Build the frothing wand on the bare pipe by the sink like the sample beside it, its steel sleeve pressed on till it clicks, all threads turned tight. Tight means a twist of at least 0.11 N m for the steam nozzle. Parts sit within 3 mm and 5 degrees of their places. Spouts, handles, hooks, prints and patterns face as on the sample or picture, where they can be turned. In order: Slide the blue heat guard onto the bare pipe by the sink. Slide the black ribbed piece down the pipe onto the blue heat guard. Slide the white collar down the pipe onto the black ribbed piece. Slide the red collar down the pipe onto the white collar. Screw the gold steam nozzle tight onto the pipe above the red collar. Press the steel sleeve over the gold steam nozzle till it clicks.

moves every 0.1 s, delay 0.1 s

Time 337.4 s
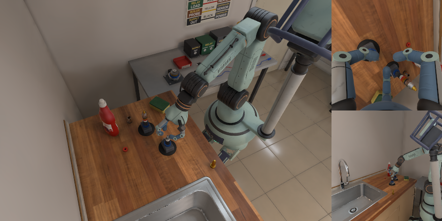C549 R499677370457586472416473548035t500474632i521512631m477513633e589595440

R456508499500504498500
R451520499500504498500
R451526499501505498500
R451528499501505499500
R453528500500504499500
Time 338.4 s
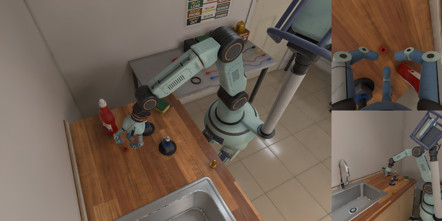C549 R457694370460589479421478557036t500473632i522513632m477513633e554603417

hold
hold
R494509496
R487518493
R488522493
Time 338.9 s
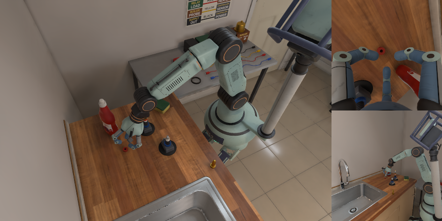C549 R455696369459589480422477558036t500473632i522513632m477513633e552604416

R494520497
R498517499
R499515500
R500511500
R500507500
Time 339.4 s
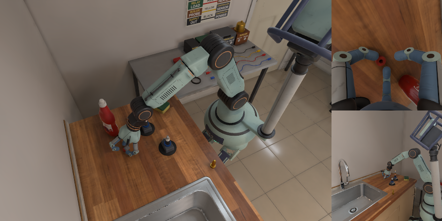C549 R451706367459589480422477558036t500473632i522513632m477513633e545608413

hold
Rt500500501
R500502500t500500501
hold
Rt500506501i495497500m505497500
Rt500501501i499499500m501499500
Rt500502499i496498498m504497498
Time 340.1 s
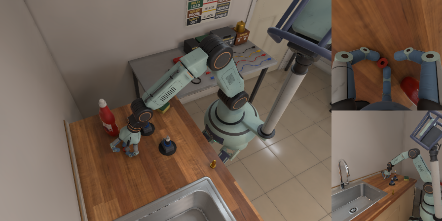C549 R452708367459589480422477558031t500477632i520512632m480512632e545608413

Rt500503498i495497497m505497497
hold
hold
Rt500502500i498499500m502498499
Rt500501500i501501501m500498500
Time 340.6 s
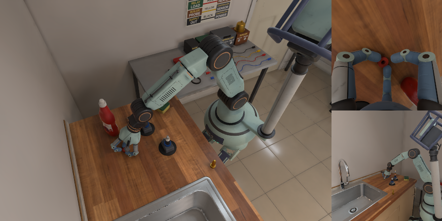C549 R451708367459589480422477558023t500479631i515509630m483511631e545608413

hold
Rt500502500i501501501
Ri500500501m501498500
Rt500501500
Rm501499500
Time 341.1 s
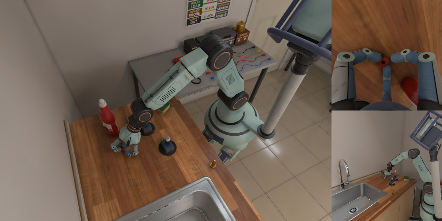C549 R451708367459589480422477558024t500479632i516509631m483511631e545608413

Rt500498499i501501499m499500499
Rt500496500i503502500m497502500
Rt500494500i505503500m495502500
Ri504502500m497502500
Rm498501500
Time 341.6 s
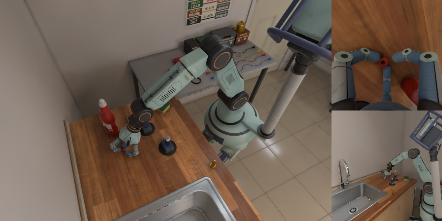C549 R451708367459589480422477558031t500476631i519511631m480513631e545608413

Rt500497501
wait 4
R498501499t500510502i493496502m507495501
Rt500502501i499499500m501499500
R498501499t500504499i496498498m504497498
Rt500503498i496498497m504497497
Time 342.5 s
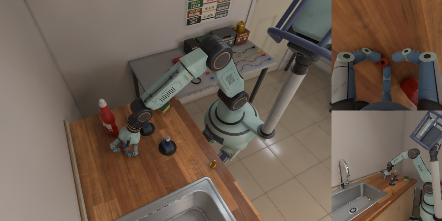C549 R451708367459589480422478558025t500479632i517510632m482511632e544608412

Rt500503499
hold
Rt500502500i500500501m501498500
Rt500501500i502501502m500498500
R500499500
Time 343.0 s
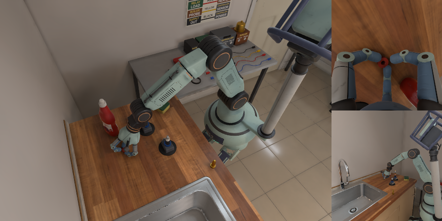C549 R451708367459589480422477558022t500479631i514508629m483511631e544608412

R500491500t500502500i501500501m502497500
R501481500
R507469502500499500500
R516460503500498499500
R528459504499497499500
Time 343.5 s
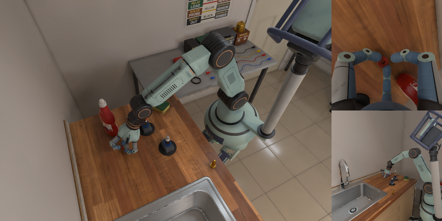C549 R452700367459589480421477558023t500480632i516509631m483511633e548606414

R537464504499496499500
R543468505500495499500t500503499i499499500m503497498
R546472505500495499500i498499499m503497497
R548475506499496499500t500503498m504496497
R549477506499496499500t500504498i498499499
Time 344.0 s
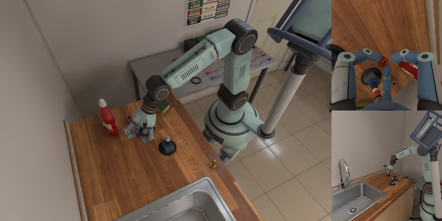C549 R472681370462589476417479552022t500480633i515508631m483511633e568597424

R551481506500496498500i498499499m504495497
R549487506500496498500
R542499505499497499500
R533510504499498499500
R519516502500498499500
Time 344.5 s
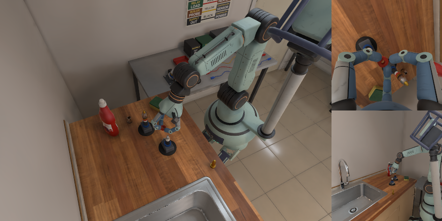C549 R498673373464589472414480546020t500480633i513507630m483511632e590595438

R508517500t500503498i501501501m503496498
R501511499t500502499i502502502m501497499
R500504500
Ri502501501
hold
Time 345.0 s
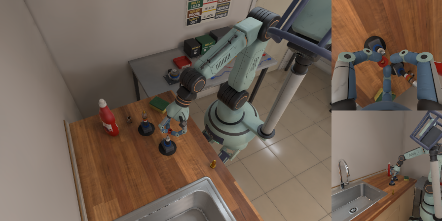C549 R503679373465589471413481545022t500480633i514508631m483511632e591595440

R499500499
R497502496500500501500
R495503493501500502500
R495503492501500503500
R496503494501500503500
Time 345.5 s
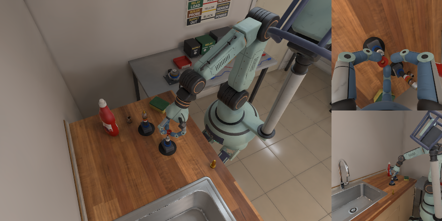C549 R502680371464589472413479545023t500480633i515509632m483511633e589595439

R498504497
R499505499
R499505500
R500505500
R500507500
